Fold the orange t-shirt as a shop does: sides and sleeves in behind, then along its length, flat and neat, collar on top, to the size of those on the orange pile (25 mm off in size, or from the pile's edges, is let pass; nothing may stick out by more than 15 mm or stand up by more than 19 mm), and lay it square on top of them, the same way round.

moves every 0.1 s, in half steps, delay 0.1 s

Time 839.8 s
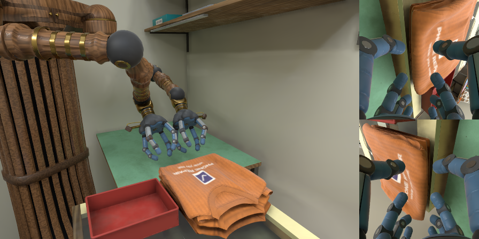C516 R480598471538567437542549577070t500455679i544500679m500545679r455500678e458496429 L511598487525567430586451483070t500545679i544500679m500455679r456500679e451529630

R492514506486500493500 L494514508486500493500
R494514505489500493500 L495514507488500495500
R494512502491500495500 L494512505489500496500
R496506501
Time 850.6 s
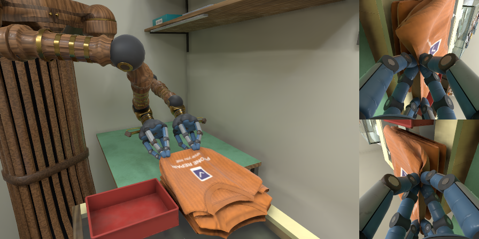C516 R481599465542555428545556569005t500489681i514502682m501514682r490499684e458498433 L512599481529555422582444491005t500512680i512495680m501487680r489503680e446538627

R490522513499500498500e498518525 L489522515e502484509
R490522513e497518528 L491522515e512476508
R490522513 L491524515e511478507
R492522512499500498500 L492522512499500498500e504488505
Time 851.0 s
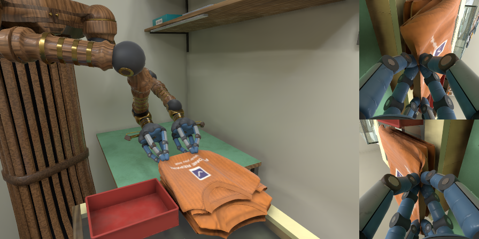C516 R479604468543554427545557569005t500489681i514502682m501514682r490499684e457502438 L511605484529554421582444492005t500512680i512495680m501487680r489503680e446535629

R490522510 L490520510e501492504
R490518510 L492516509e503492503
R494514508500500500500 L494514508500500500500
R495508504 L495508504
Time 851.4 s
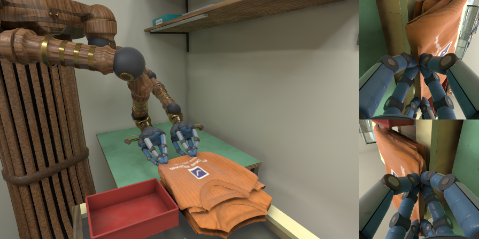C516 R478608471543553427546557568005t500489681i514502682m501514682r490499684e456506441 L510609486530553421582443492005t500512680i512495680m501487680r489503680e445535630

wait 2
L497498500
Rt500519488m499471481 Lt500482489i474504484m499524485r524497484
Rt500507494i484498489m499485489r516501490 Lt500494494i488504491m499511491r511497491
R497500500t500483499i512498497m499512496r486501497 L497500500t500517499i517504500m499485499r480497501
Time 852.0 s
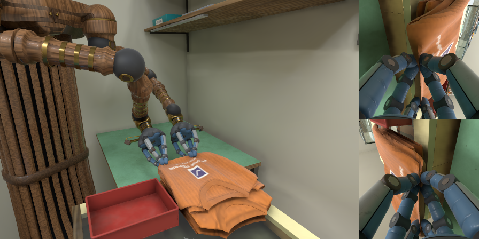C516 R478609471543553427546557568007t500488680i515501681m501514681r490498683e456506442 L509609487529553421582443492007t500513679i512496679m501486679r488503679e445534630

Rt500468499i530499497m499534500r467501497 Lt500529500i536504502m499472500r472497499
Rt500466500i532499498m499533498r461502496 Lt500529500i531504500m499466501r465497500
Ri526500500m500525500 Lt500521499i524502499r475499499
Ri511500500m500509499r486500499 Lt500510499i510501498m500489500r487500500
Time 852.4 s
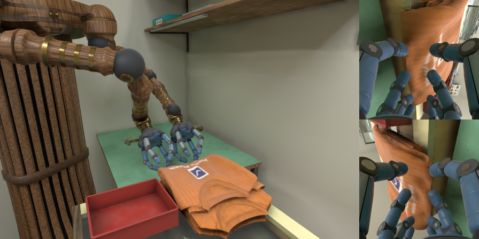C516 R478609471543553427546557568070t500455679i544500678m500544679r456500679e456507442 L510609487530553421582443492068t500543679i543500679m500456679r457500679e445534630

Rr496500500 Lt500504500i505500500
hold
Rr501500500
R497500500
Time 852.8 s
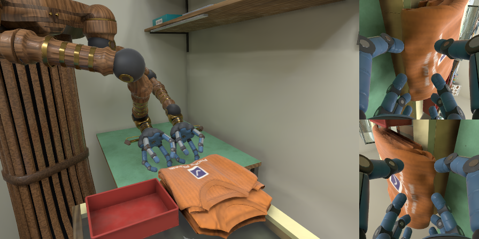C516 R478609471543553427546557568075t500453679i547500679m500547679r452500679e456507442 L510609487530553421582443492075t500547679i548500679m500453679r453500679e445534630

L497500500
R496502498
L496502498
R497500500
R497500500 L497500500
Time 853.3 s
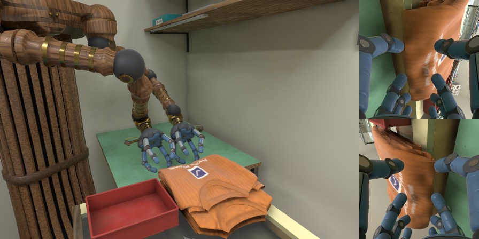C516 R478610471543553427546557568075t500453679i547500679m500547679r453500679e456507442 L509610486529553421582443492075t500547679i548500679m500453679r453500679e445535629

R497502500 L497500500
hold
R497500500 L499502498
R497500500
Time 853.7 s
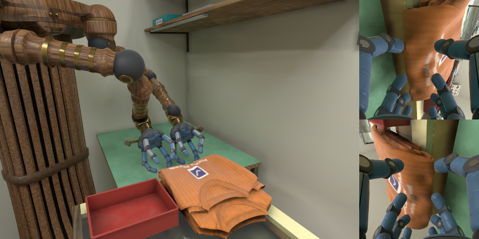C516 R478610471543553427546557568075t500453679i547500679m500547679r453500679e456507442 L509610487530553421582443492075t500547679i548500679m500453679r453500679e445535629

R497502500 L497500500
R499502498 L497500500
L496500498
R499500498 L496500498
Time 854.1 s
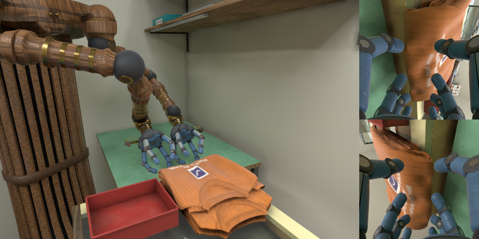C516 R478611471543553427546557568075t500453679i547500679m500547679r453500679e456508442 L510611487530553421582443492075t500547679i548500679m500453679r453500679e446535629

L499500498
R496502498 L499502498
hold
R499500498 L496500498
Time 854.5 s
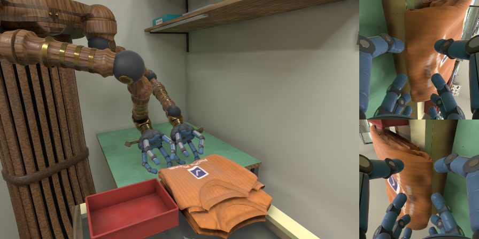C516 R478611471543553427546557568075t500453679i547500679m500547679r453500679e456508442 L510612486529553421582443492075t500547679i548500679m500453679r453500679e446535629

R499500498
L497500497
hold
R499500498
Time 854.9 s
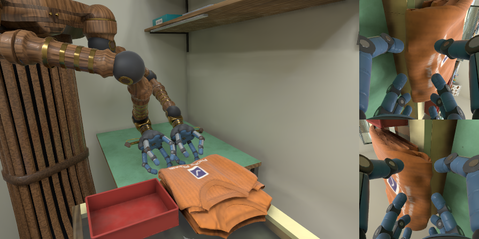C516 R478612471543553427546557568075t500453679i547500679m500547679r453500679e455508442 L510612486530553421582443492075t500547679i548500679m500453679r453500679e446536629

L497500500
hold
hold
hold
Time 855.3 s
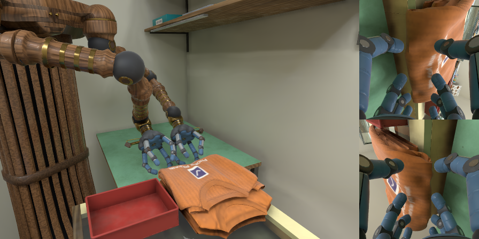C516 R478612470543553427546557568075t500453679i547500679m500547679r453500679e455509442 L510612486530553421582443492075t500547679i548500679m500453679r453500679e446536629

R494502499499500498500t500495500i506500500m500506500r494500500 L498500501497500500500t500506500i506500500m500494500r494500500
R493506501496498498500t500489500i511500500m500511500r489500500 L500504503496500498500t500511500i511500500m500488500r488500500
R491506502495498497500t500489500i511500500m500511500r488500500 L500508503495500497500t500511500i511500500r489500500
R493506501495498497500 L500508503493502498500
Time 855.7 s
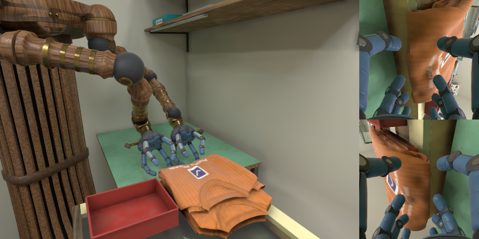C516 R478613471544551426546558567094t500443679i556500679m500556679r444500679e455510444 L510613487530551419581442494094t500557679i557500679m500443679r443500679e446535629

R492508499495498497500 L501508504493502498500
R492508499495500497500r499500500 L503508503495502497500
R493506501493500495500m500501500 L500508503495502497500
R493506501493498495500 L500506503493502498500
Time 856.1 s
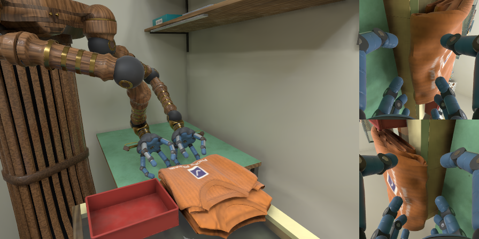C516 R477615471546546424547560565099t500440679i559500679m500559679r440500679e454513447 L511615487530546416580440495099t500560679i560500679m500441679r441500679e451531628

R493506498493498495500 L501506502493502498500
R494504499493498495500 L500506500492502496500
R496504498495498497500 L499504498493500498500
R497502497495498497500 L499502498493500498500
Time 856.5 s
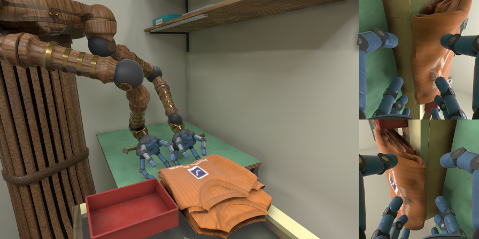C516 R476616471548541423548562563099t500440679i559500679m500560679r440500679e453516450 L512617488530541414579439498099t500560679i560500679m500441679r441500679e455529627

R499500496 L498502494
R501500492497500497500 L501502492497500497500
R503500487496500498500e499500508 L503500487497500497500
R504502486496500498500 L503500485496500498500
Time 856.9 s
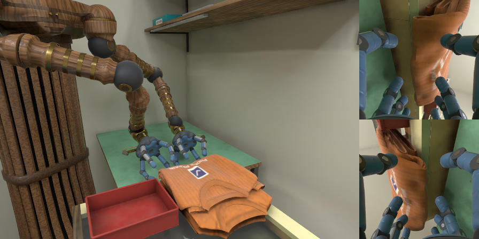C516 R477616469549538422549563561099t500440679i559500679m500560679r440500679e452516451 L512617486530538412578437500099t500560679i560500679m500441679r441500679e456531626

R506500485 L506500482
R506500482497500497500 L506500482497500500500
R506498482496500498500 L505500481497500497500
R504500483 L505498481497500497500
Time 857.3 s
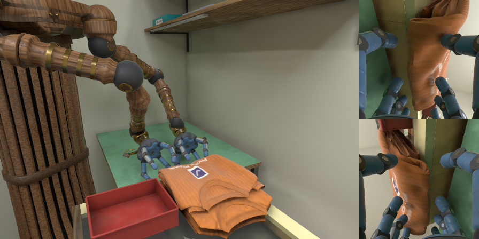C516 R479617465550535421550563559099t500440679i559500679m500560679r440500679e453516450 L514618482530535411577437501099t500560679i560500679m500441679r441500679e458534623

R504498483499500498500 L504498483
R503498485499500498500 L504498486497500500500
L502498490
R499500496
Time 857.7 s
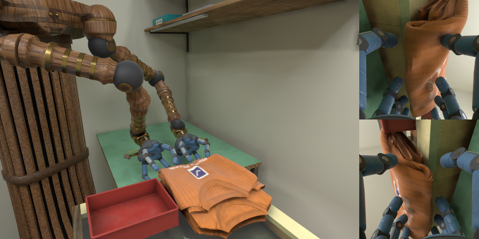C516 R480617463550534420550564559099t500440679i559500679m500560679r440500679e453516448 L515617479530534411577436502099t500559679i560500679m500441679r441500679e459536622

hold
R497498500
hold
hold
R499494496 L499494496
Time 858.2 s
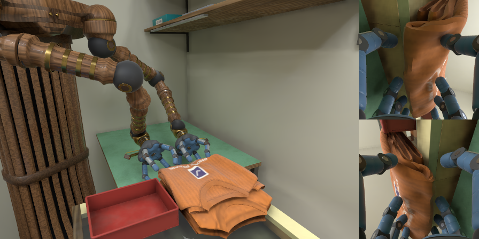C516 R480617463550534420550564559099t500440679i559500679m500560679r440500679e453516448 L515617479530534411577436502099t500559679i560500679m500441679r441500679e459536622

R501490492 L501490492
R501488489 L501488489t500501500
R502486490 L500484490
R501484494 L499482493502500499500
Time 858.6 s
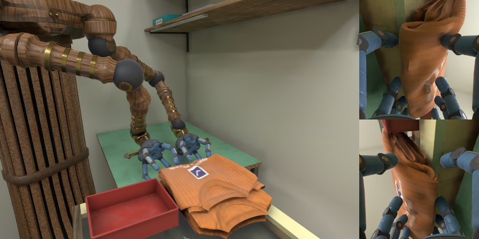C516 R481615461550534421550564559099t500440679i559500679m500560679r440500679e454514446 L516616478530534411577436502099t500560679i560500679m500441679r441500679e459536621

R499482496 L499480496
R499480496e504482499 L499480498501500502500
R500480497501500502500 L497480500
R499484498 L496480498
